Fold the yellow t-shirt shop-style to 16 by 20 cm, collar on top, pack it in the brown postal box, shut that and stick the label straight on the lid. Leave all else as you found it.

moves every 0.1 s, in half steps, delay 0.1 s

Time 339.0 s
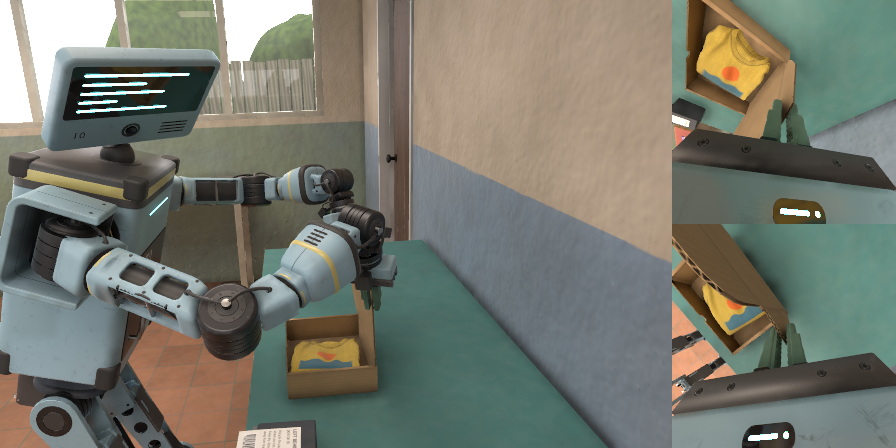C516 R515619501513594532593500462010e454592435 L507619579519594472583500556009e433581637

R493500505500532500500 L492502496500468500500
R493500505500532500500 L494500494500468500500
R493500505500530500500 L493500492500468500500
R493498505500530500500 L493500492500468500500
R492498507500532500500 L495500491500468500500
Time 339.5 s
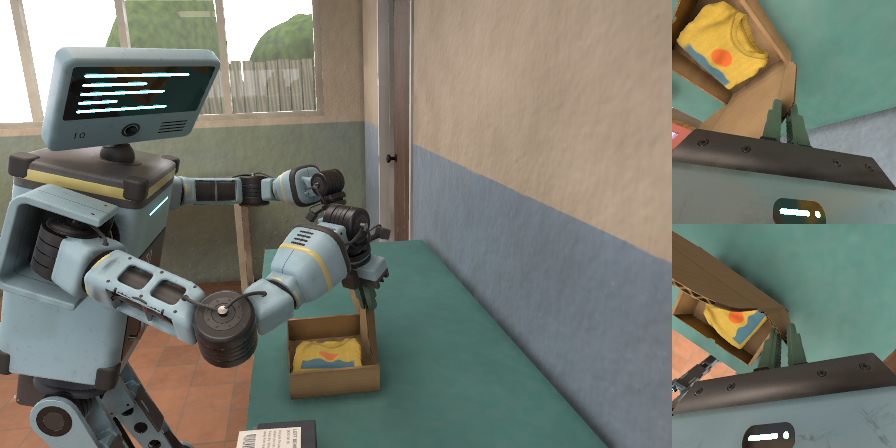C516 R513619502521594527579500439010e453594434 L505619578526594478565500576009e431581638

R492500507500532500500 L495502491500468500500
R493500509500532500500 L495500491500468500500
R494500508500532500500 L495500491500468500500e506492494
R494500508500532500500 L497500491500468500500
R494500508500532500500e505498509 L496500489500468500500
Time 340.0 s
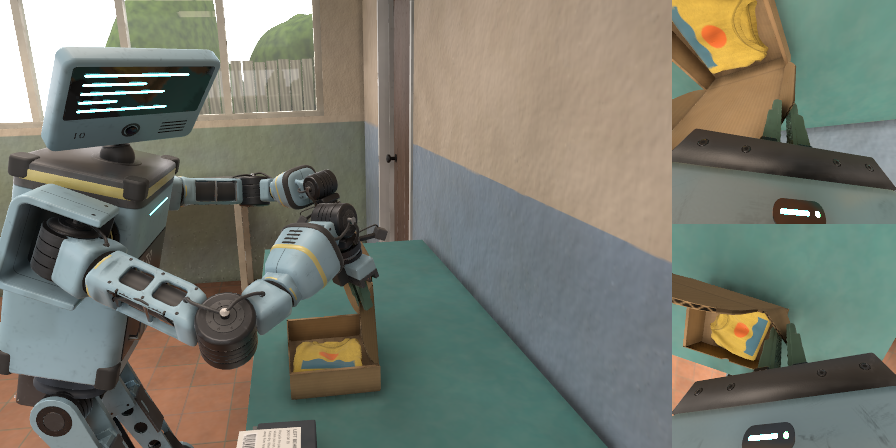C516 R511619503529594518555500416009e453596436 L503619576532594488536500593009e432580637

R494500508500532500500 L497500491500468500500
R494500508500532500500 L497500491500468500500
R495498510500532500500 L497498491500470500500
R495500510500530500500 L497500491500470500500
R495500510500530500500 L499500490500468500500
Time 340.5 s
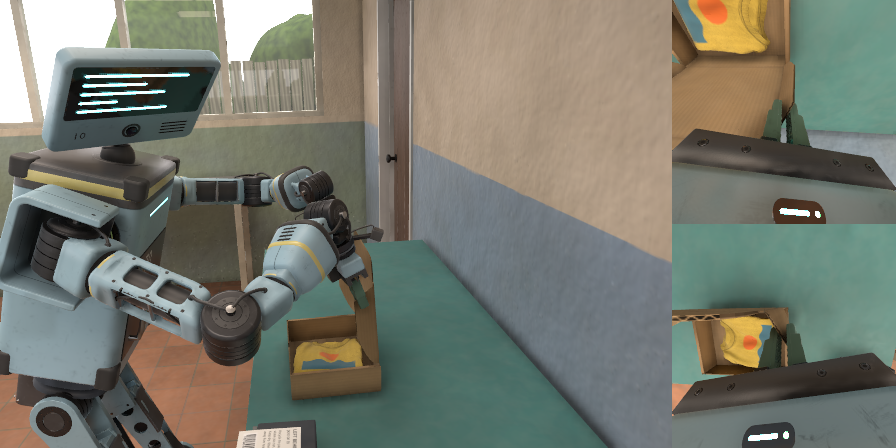C516 R510619505533594509527500404009e455596440 L503619574535594498507500600009e435580633

R495500510500532500500 L498500488500468500500
R497500510501532502500e508494523 L499500490500468500500
R497500510501532502500e510484518 L500500489500468500500
R497498510500530500500e511476513 L501500491500470500500
R499500509500526500500e510474511 L501500491500474500500
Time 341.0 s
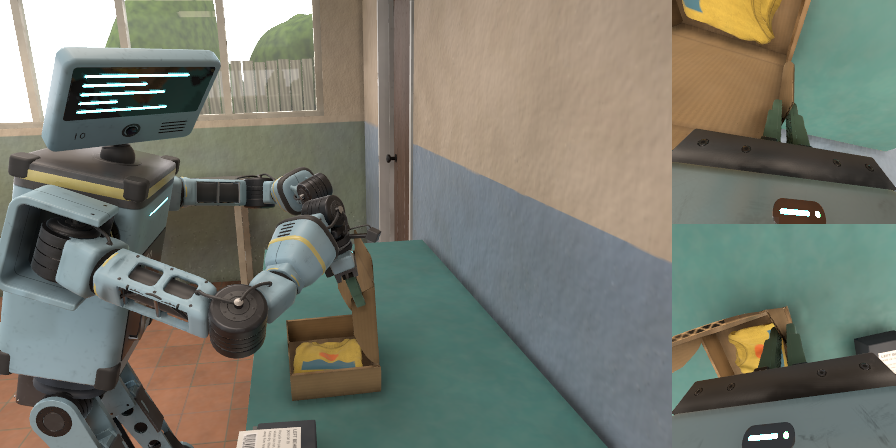C516 R509619507534594500500500400009e456595444 L502619572534594507479500598008e438580629

R499498509500522500500e510476509 L499500492501478502500
R498500507500518500500e507482508 L500500494501482502500
R499498504500510500500 L501500496500488500500
R501498502500504500500
hold
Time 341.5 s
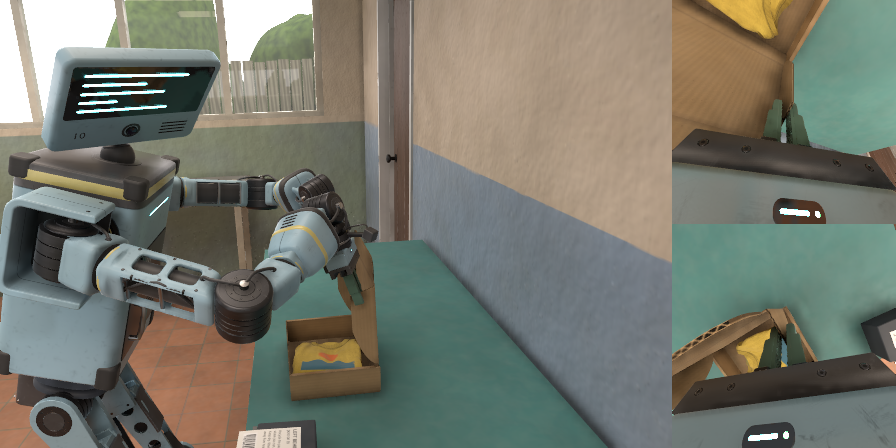C516 R509619509534594493481500402009e458590446 L502619571532594514461500592008e440580625

hold
hold
R499500503 L501500496500500500505
R498500505 L500500494
R496500508500498500504 L499500492500502500500
R498500511 L500500489
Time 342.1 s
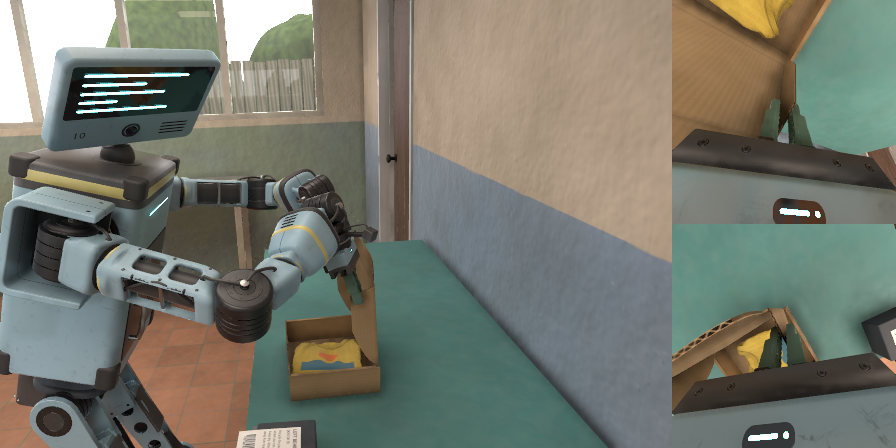C516 R509619509534594493481500402009e458590447 L502619570532594514460500592014e440580624

R498500513501498502509 L500498487501502502504
R498500511 L500498487501502502500
R498500511502498499500 L500498487
R496500512502498499505 L500500487500502500505
R496500514500498500500 L502498487500504500500
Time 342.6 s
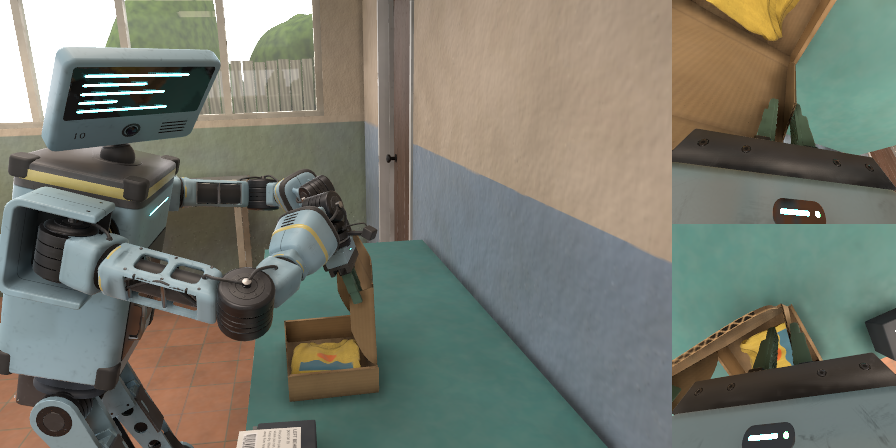C516 R508619512534594494482500402023e458590448 L502619567531594514462499592023e441580622

R498500513500498500503 L502498487500504500503
R499500515500496500500 L501500485498504501500
R499500515500496500500 L503500484498504501500
R499500515502496499500 L503500484
R500500513502496499500 L502500487499504498500
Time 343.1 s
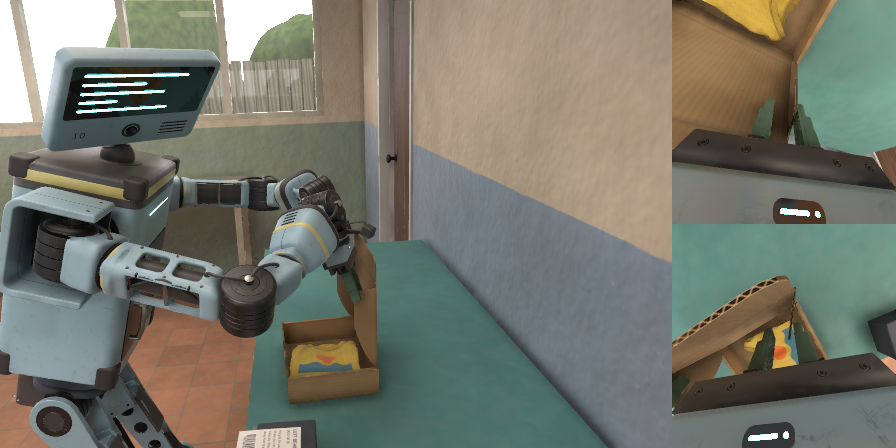C516 R508619515534594494484499401027e459590451 L503619564531594513465499594027e442580620

L501500491
hold
hold
R501500502
R500500500
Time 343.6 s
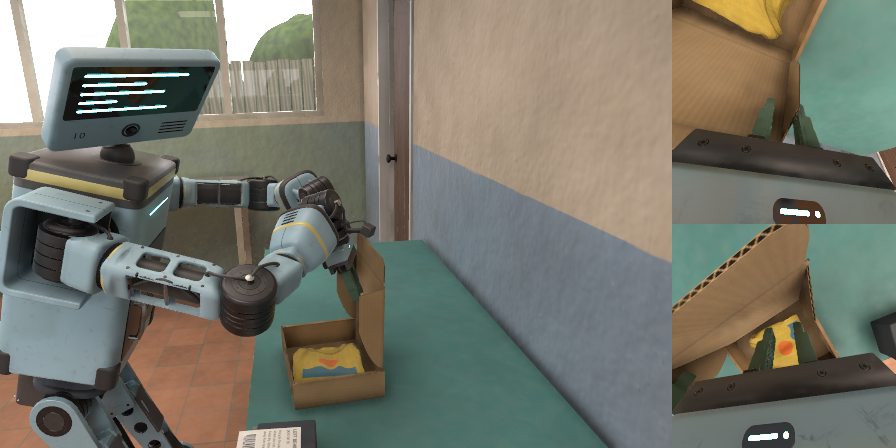C516 R508619517534594495486500401026e459590452 L503619563532594512466500594026e443580619

L500500500500500500503
hold
hold
hold
hold
hold
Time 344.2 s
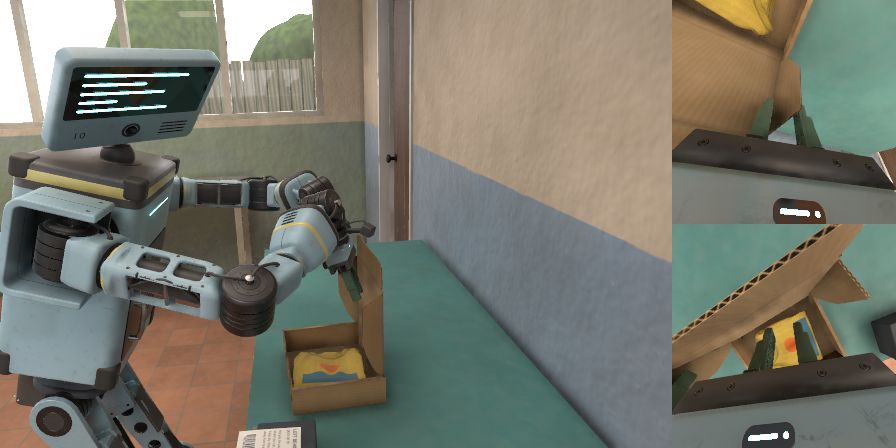C516 R508619516534594495486500401026e459590452 L503619563532594512466500594029e443580619

R493488498e504480492 L494490506
R486472496500498500500e507462483 L488478513
R477456495500496500500e507446478 L479460512500502500500
R471450491499494503500e507440476 L472452505501504502500
R473444490497484503500e504436475 L470458498500514506500
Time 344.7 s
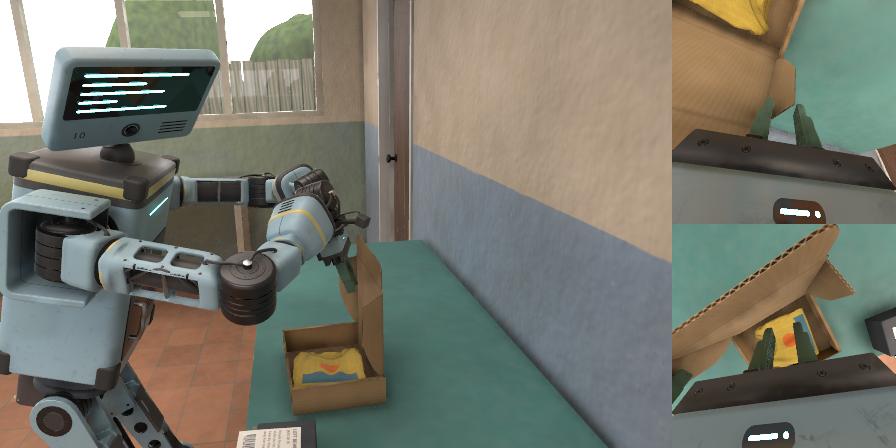C516 R504612516534594496488500401026e460583449 L500613565532594512467500594029e442578622

R480452490496474506500e501444478 L468476492500524513500e498476511
R487460492496470506500e500460483 L471492491501528515500e499482509
R489466493494470506500e498472488 L477504489500528513500e499494504
R490470495494468506500e499470490 L476510487500530513500
R492466494496468506500e495460487 L477506489500530513500
